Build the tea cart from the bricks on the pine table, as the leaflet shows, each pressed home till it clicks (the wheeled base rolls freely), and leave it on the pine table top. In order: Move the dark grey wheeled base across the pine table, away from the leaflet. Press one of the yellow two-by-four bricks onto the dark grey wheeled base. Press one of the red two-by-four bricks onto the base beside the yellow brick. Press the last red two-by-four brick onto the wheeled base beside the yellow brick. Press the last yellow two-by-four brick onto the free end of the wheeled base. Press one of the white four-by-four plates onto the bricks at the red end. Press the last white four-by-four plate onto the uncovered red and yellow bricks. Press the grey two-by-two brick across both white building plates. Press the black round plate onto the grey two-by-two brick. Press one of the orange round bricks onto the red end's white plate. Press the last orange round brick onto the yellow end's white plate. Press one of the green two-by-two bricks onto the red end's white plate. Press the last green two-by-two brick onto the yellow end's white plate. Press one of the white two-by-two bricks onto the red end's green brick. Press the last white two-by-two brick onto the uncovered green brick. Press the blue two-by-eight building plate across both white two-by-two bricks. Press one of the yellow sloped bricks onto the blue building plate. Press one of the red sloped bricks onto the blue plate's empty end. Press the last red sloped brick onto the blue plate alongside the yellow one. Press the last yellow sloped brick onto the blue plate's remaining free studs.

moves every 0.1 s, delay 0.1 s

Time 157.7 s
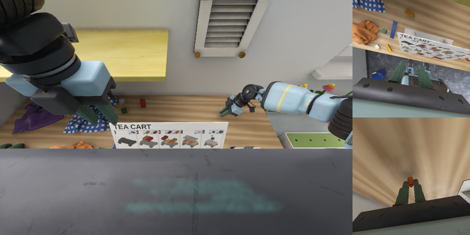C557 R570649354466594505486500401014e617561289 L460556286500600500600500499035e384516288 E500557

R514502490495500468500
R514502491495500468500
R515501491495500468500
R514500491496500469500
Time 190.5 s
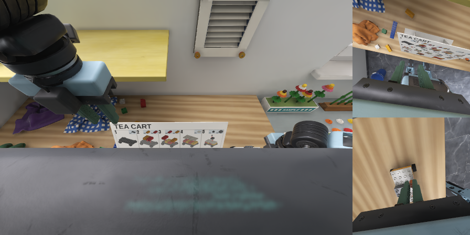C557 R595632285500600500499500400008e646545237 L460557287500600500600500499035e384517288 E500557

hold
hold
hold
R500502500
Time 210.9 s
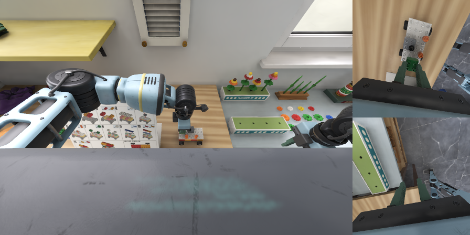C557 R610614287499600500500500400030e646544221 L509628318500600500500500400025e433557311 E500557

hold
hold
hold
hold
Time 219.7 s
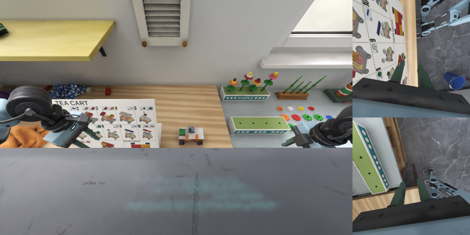C557 R610614287499600500500500400030e646544221 L417609292516598488471493404035e356543246 E500557

L446501505500502501500
L446502506501502501500
L445504506501502501500
L445505507501502501500
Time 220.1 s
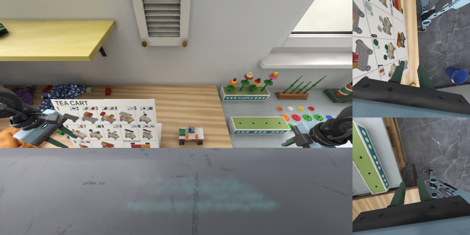C557 R610614287499600500500500400030e646544220 L394610295515598489469494405035e354542233 E500557

L446507509502501501500
L447509510502500501500
L448512511502500502500
L449514514502500502500
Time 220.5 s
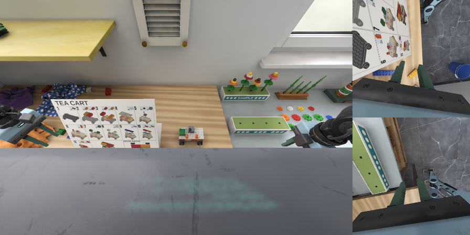C557 R610614287499600500500500400030e646544221 L371613299515598491468496405035e354541228 E500557

L451518516503499502500
L452522519503499503500
L456526523503498504500
L461529527503497504500e503507536
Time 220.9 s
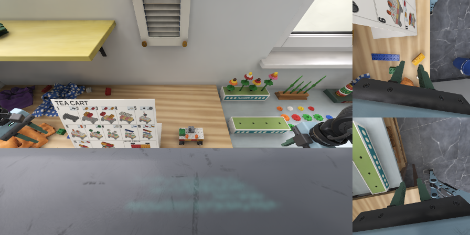C557 R610614287499600500500500400030e646544221 L350621306512599495469498405035e354543234 E500557

L468532531502497505500e508509540
L471534537503496507500e511512548
L481538537502496507500
L489535535502496507500
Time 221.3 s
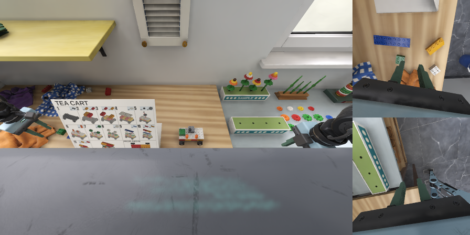C557 R610614287499600500500500400030e646544221 L338633317506600498474500404035e357547251 E500557

L496527524
L500520510501499502500
L501511503
hold
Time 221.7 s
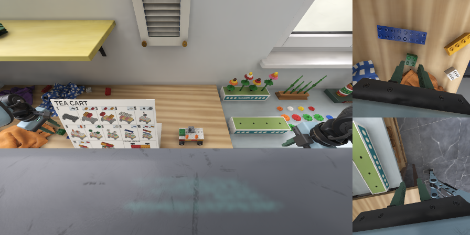C557 R610614287499600500500500400030e646544220 L335645327500600500477500403035e363554265 E500557

hold
hold
hold
hold
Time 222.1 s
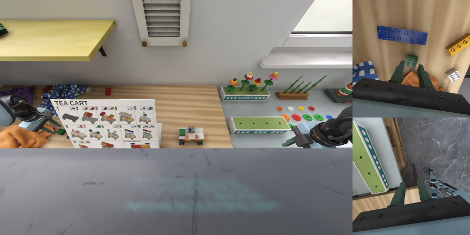C557 R610614287499600500500500400030e646544220 L335645327500600500477500403035e363554265 E500557

hold
L502504499500500500495
L503508499
L502508499
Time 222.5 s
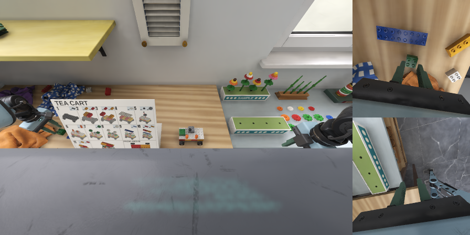C557 R610614287499600500500500400030e646544220 L335647327500600500477500403030e363554265 E500557

L501505500
L500505501
L500506501
L500505500
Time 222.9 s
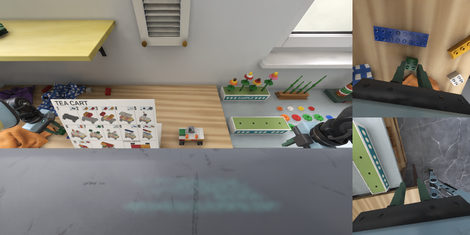C557 R610614287499600500500500400030e646544220 L336649327500600500477500403030e364556266 E500557

hold
hold
L500502500499499500480
hold
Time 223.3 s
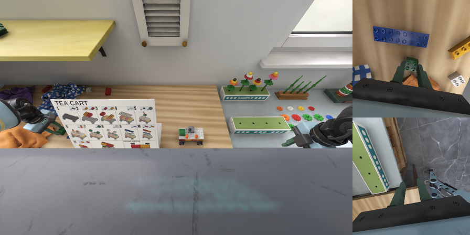C557 R610614287499600500500500400030e646544220 L336650327500600500477500403030e364557266 E500557

L500502500500500500500
hold
hold
hold
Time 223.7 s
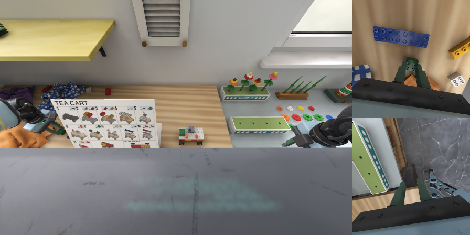C557 R610614287499600500500500400030e646544220 L336650327500600500478500403025e364557267 E500557

L500498499
L500491499
L499479494500499498500
L501469483499497494500
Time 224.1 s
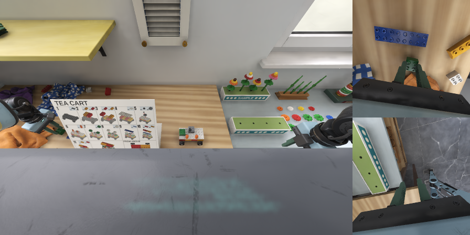C557 R610614287499600500500500400030e646544220 L336647327500600500477500403025e364555265 E500557

L504461474499496491500
L511459471499496491500
L519458473498496492500
L526459477497498493500
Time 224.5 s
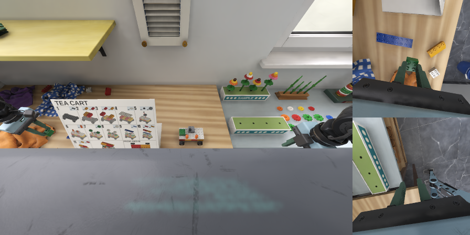C557 R610614287499600500500500400030e646544220 L339631316511599499483501401025e357548252 E500557

L533461481497499495500
L538465484
L541468488498500499500
L544471490497501499500
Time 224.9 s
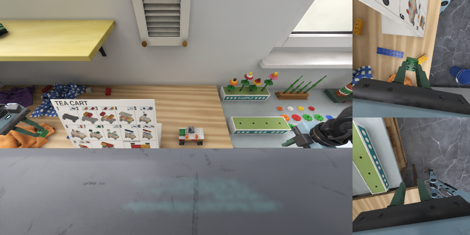C557 R610614287499600500500500400030e646544220 L353614308516599496485499401025e354543237 E500557

L547474492497501500500
L548477494
L549480495498501501500
L550482496498501502500
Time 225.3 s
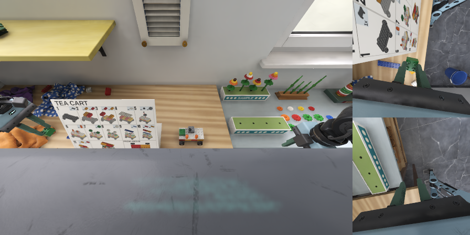C557 R610614287499600500500500400030e646544220 L370605305516599493484496401025e354542232 E500557

L551484497
L551486498499500501500
L551488498499500502500
L552490499499501502500e503497528
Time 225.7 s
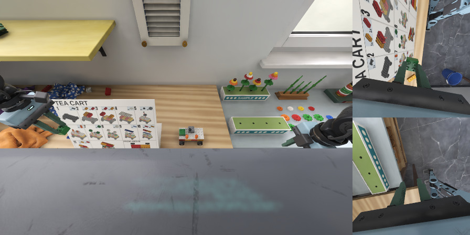C557 R610614287499600500500500400030e646544220 L394597303512599491483493402025e354541237 E500557

L553492499499501502500e506494534
L552493499500500502500
L552495499500499502500
L552495500500499502500
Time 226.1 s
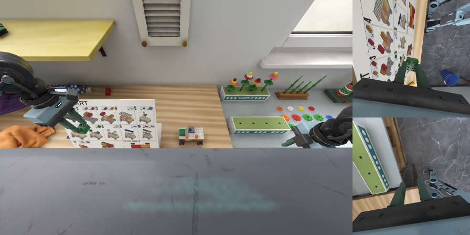C557 R610614287499600500500500400030e646544220 L416594303508599491483492402025e357539251 E500557

L553497501
L553499501500500501500
L553500501500499501500e531493549
L553501502501499501500
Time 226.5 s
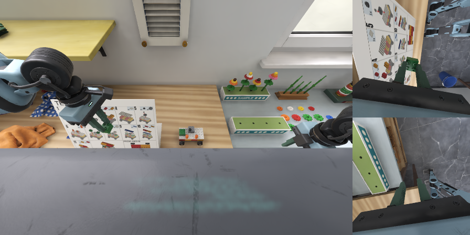C557 R610614287500600500500500400030e646544220 L439593303505599491484492402025e365538271 E500557

L553502502501499501500
L553504502501498501500
L552504503501498501500
L552506504501499501500e548498536
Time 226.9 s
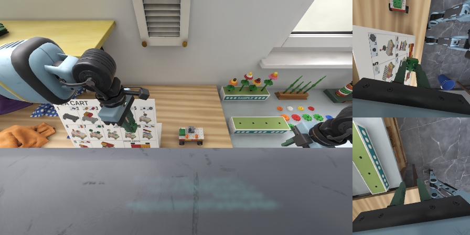C557 R610614287500600500500500400030e646544221 L462594304503600492486493401025e382536291 E500557

L553507504501499501500e551498532
L552508505502498501500e551501527
L552510505502498500500e552504523
L551513506502498500500
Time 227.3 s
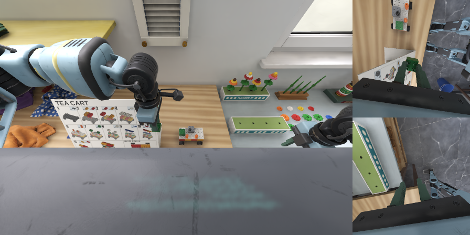C557 R610614287499600500500500400030e646544221 L485597305501600494489494401025e404536305 E500557

L550514507502498501500
L549515508502497501500
L549519510502497500500
L547522511502498500500
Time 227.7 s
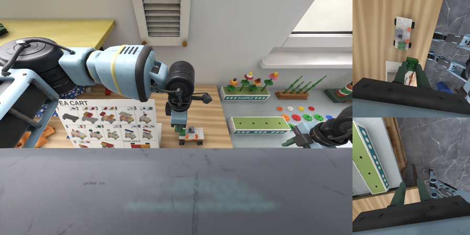C557 R610614287499600500500500400030e646544220 L506603308500600496493496400025e426539311 E500557

L544525512502498500500
L541528514502497500500
L536533516502497500500
L530536516502498500500
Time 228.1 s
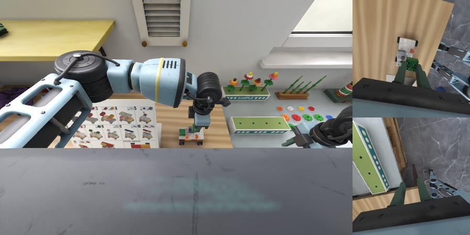C557 R610614287500600500500500400030e646544220 L525615313499600498496498400025e447546311 E500557

L521534514502498500500
L509525508
L501515504
L499507501
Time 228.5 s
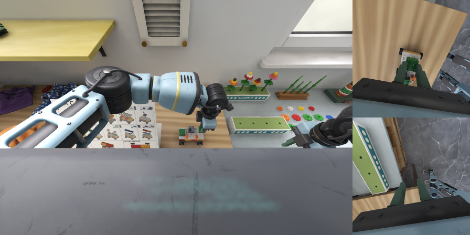C557 R610614287499600500500500400030e646544220 L533627317499600500499500400025e458554308 E500557

hold
hold
hold
hold
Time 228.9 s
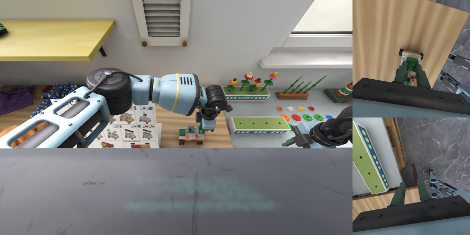C557 R610614287499600500500500400030e646544220 L533628318499600500499500400025e458555308 E500557

hold
hold
hold
hold
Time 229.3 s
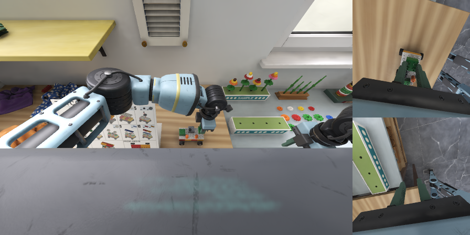C557 R610614287499600500500500400030e646544220 L533628318499600500499500400025e458555308 E500557

L500505500
L501509500499500499500
L501512500
L500511500
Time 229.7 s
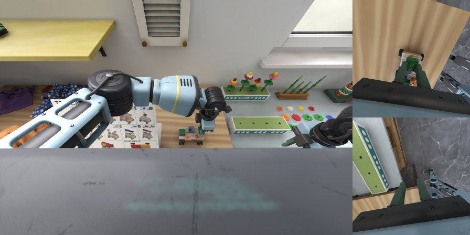C557 R610614287499600500500500400030e646544220 L533630318500600499499499400025e458556308 E500557

L500508500
L500505500
L500505500
L500505500
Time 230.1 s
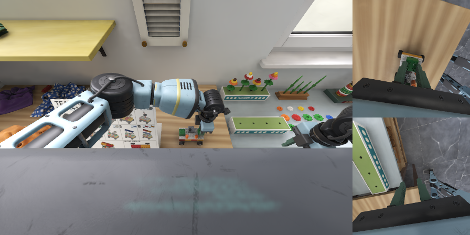C557 R610614287499600500500500400030e646544220 L533634318500600499499499400025e459558307 E500557

L500506500
L500508500
hold
hold
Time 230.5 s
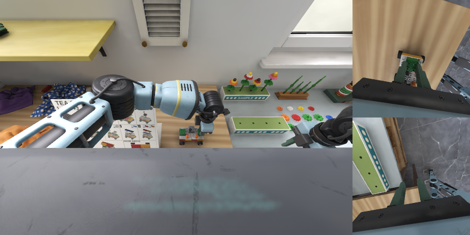C557 R610614287499600500500500400030e646544221 L533635318500600499499499400025e459559307 E500557

L499503500
L499501500
L499501500
hold
